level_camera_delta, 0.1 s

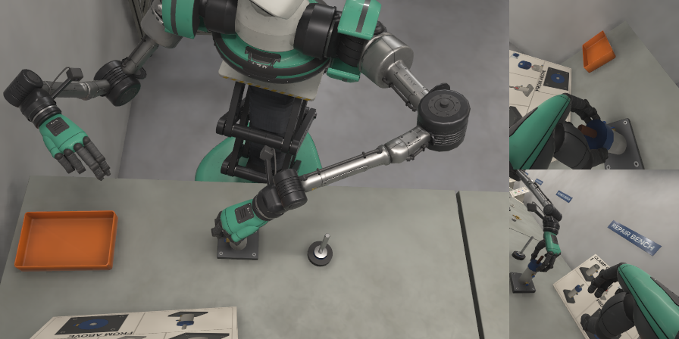R -321 922 475, 39 82 -43, 56 -58 -59, 34, tips 15 23 124, 23 71 125, 7 72 125, -10 40 66, -22 39 60. L -30 1055 395, -1 100 2, 97 0 25, 41, tips 14 -18 124, 24 -73 125, 7 -75 125, -10 -40 58, -21 -40 53. Base. Camera 1163, 1 89 46, 100 -1 0

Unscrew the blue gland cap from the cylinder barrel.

R500500500500500500499t500500500i500499500m500499500r500500500l500500500 L498498501500460500485t505455482i497523493m498524492r500499498l500499499 B500500500
